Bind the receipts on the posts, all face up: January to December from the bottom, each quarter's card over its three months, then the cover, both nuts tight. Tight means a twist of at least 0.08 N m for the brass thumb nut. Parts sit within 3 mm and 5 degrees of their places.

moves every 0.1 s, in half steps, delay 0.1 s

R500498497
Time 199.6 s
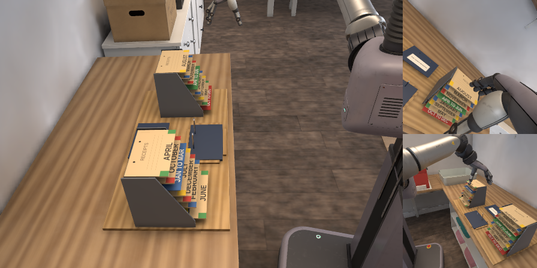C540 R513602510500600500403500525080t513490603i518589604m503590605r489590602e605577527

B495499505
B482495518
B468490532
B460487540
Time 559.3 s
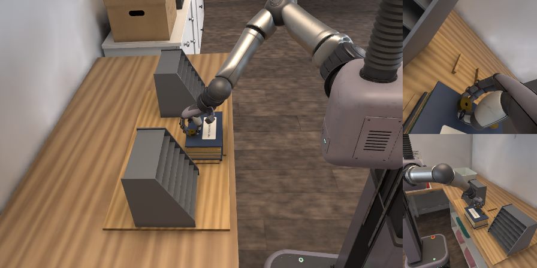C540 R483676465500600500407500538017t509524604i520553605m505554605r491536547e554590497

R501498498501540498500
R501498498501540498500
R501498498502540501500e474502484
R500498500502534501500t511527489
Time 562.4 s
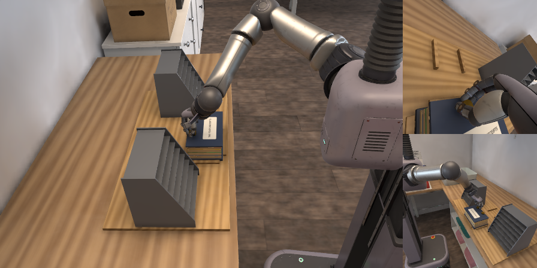C540 R482676464499600500438500579008t519530603i519547604m504555605r491536547e542590490

Rt491483505i502505501m501505501
Rt491482504i501507501m500506501
Rt491484503i501506500m500506500
Rt490481503i500509501m500507500r500499501
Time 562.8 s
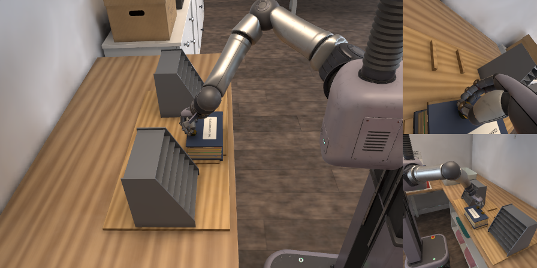C540 R481676465499600500439499579008t520534601i520552604m505558605r491536547e542590490

Rt489474503i500512501m500508500r500499504
Rt488470503m500505500r500498505
Rt487468502r500499505
Rt493484500i499503500m501500500r500499504
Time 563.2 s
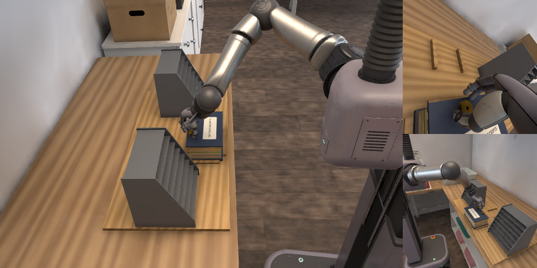C540 R482676465500600500439500579039t512512604i520563605m505566605r491534551e542590490

Rt501503500r500500503
Rt504509501
R500494497t504509501
R501486498
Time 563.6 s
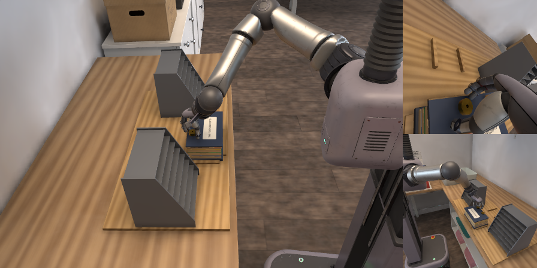C540 R482676465500600500439500579044t510508604i520565605m506566605r491534555e542590490

R503472500
R503452500501502498500
R506430499
R514406498
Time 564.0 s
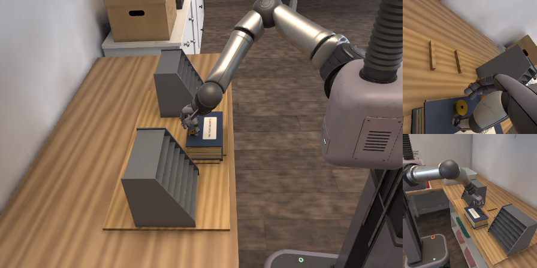C540 R483671465500600500439500579040t512513605i520565605m506565605r491534555e544588490

R528392495500500500500
R542388496
R551394495e569472528
R551408495
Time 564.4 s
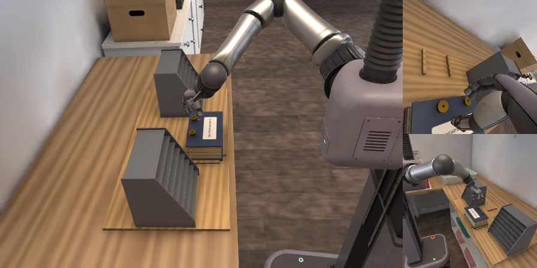C540 R487655465500600500439500579039t512513605i520565605m506565605r491534555e551581493

R542428496
R527456497
hold
hold
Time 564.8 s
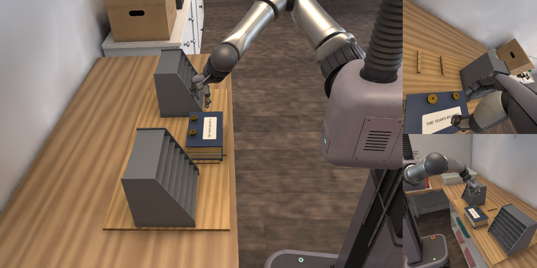C540 R493644464500600500439500579039t512513605i520565605m506565605r491534555e560579496

hold
hold
hold
hold
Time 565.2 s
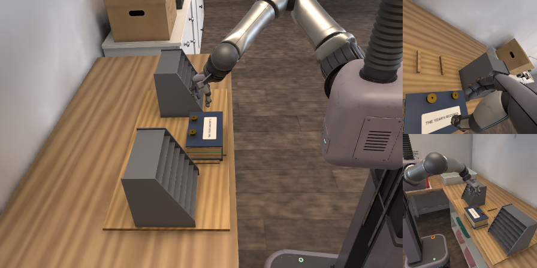C540 R493644464500600500439500579039t512513605i520565605m506565605r491534555e560579496

hold
hold
hold
hold
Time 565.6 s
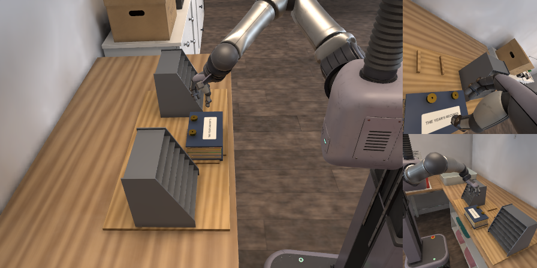C540 R493644464500600500439500579039t512513605i520565605m506565605r491534555e560579496

done
